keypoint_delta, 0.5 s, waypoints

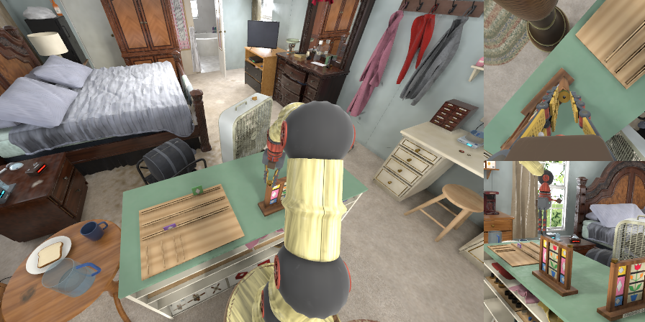R 139 693 587, 0 100 0, -94 0 35, 25. Base. Camera 950, 0 69 72, 100 0 0

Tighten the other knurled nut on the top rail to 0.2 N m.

R500500499467499498534499504 B501500500
